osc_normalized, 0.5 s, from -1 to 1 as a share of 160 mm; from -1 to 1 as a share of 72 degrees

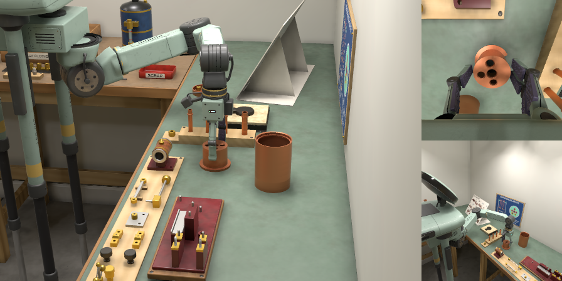R 641 -190 51, 0 0 -100, 0 100 0, 77. Camera 852 -1664 783, -13 89 -43, 99 14 -1

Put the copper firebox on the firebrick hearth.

[0.000, 0.000, 0.000, 0.000, 0.000, 0.000, 0.08]
